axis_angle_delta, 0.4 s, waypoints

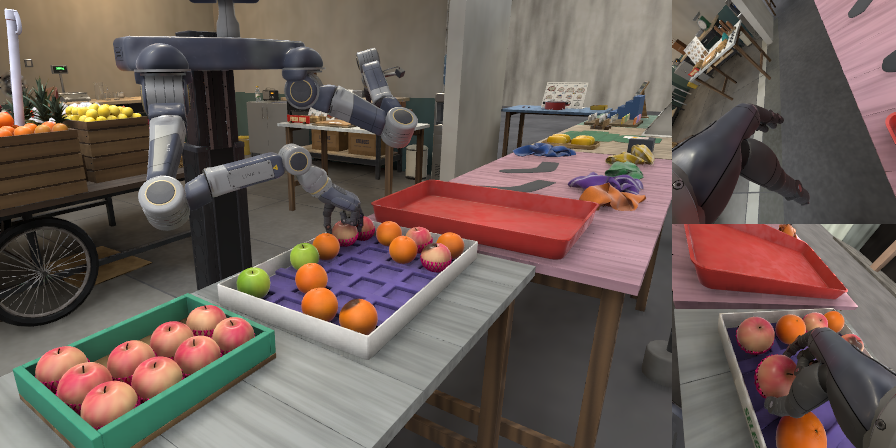R 386 95 861, -11 14 -98, 54 84 5, 40, tips 15 8 125, 16 84 126, 6 43 69, -10 40 61, -21 40 56. L 43 578 1068, 0 -1 -100, 50 -87 1, 96, tips 15 12 123, 21 -106 124, 4 -106 125, -13 -107 122, -28 -104 102. Base. Camera 1243 -681 1257, -72 62 -31, 66 75 -1

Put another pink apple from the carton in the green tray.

right position: 0.9 -3.5 8.0; rotation: -0.09 0.02 -1.00 8.1; gripper: 2.5; thumb: 0.1 2.0 -0.2; index: 0.1 -1.9 -0.2; middle: 0.0 0.0 -0.5; ring: 0.0 0.1 -0.4; little: 0.0 0.1 -0.3
left position: 0.0 -0.1 0.0
base: 0.1 0.0 -0.1
